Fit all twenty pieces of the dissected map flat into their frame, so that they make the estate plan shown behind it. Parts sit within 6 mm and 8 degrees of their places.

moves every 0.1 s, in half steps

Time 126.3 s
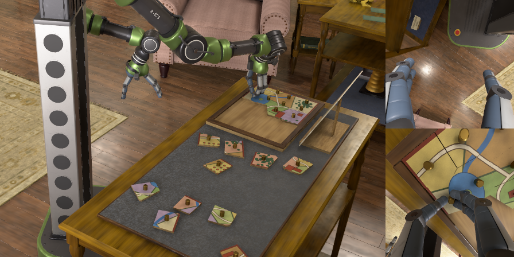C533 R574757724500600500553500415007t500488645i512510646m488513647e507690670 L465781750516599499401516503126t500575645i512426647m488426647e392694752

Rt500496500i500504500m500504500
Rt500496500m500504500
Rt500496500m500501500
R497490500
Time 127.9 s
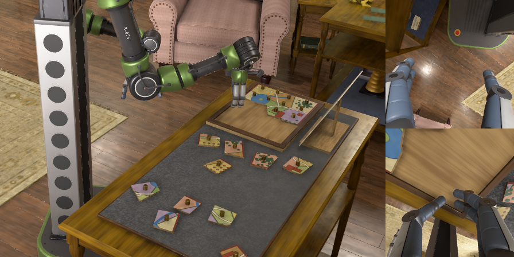C533 R551748682500600501508501400015t500483645i512515646m488515646e473713646 L465781750516599499401516503126t500575645i512426647m488426647e392694752

R421502348497550500500
R421502348497550500500
R421502348497550500500
R420502349499550501500
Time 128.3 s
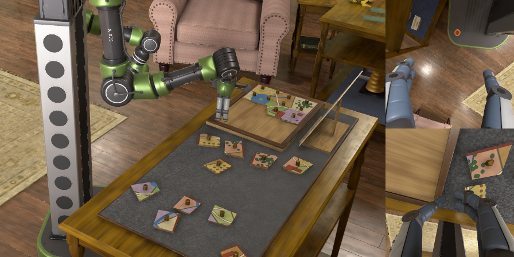C533 R539748657500600500480500402015t500483645i512515646m488515646e454716640 L465781750516599499401516503126t500575645i512426647m488426647e392694752

R420502349499550501500
R418502351499550501500
R418504351497548500500
R417504352497548500500
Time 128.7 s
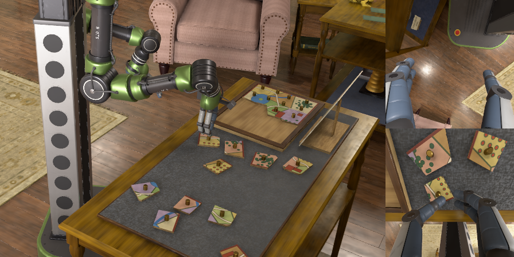C533 R526748633500600501455501411015t500483645i512515646m488515646e440716642 L464781750516599499401516503126t500575645i512426647m488426647e392694752

R414504352497550500500
R411502355497550500500
R407504356499550501500
R405502358499550501500
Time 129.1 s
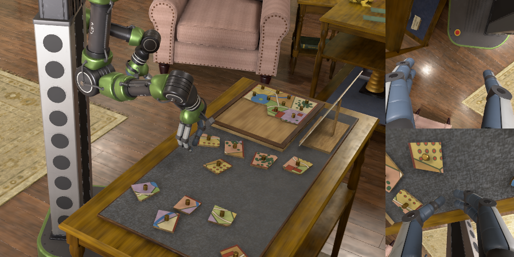C533 R512748610501600501432501427015t500483645i512515646m488515646e436715650 L464781750516599499401516503126t500575645i512426647m488426647e392694752

R401504359499550501500
R398506362499550501500
R394510366499550501500
R395514376497546503500
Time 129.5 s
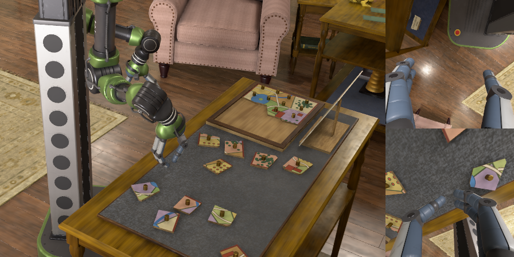C533 R496749589501600501414501448015t500483645i512515646m488515646e441715654 L464781750516599499401516503126t500575645i512426647m488426647e392694752

R401520387497542503500
R418524410497534503500
R441524437499524501500
R466518463
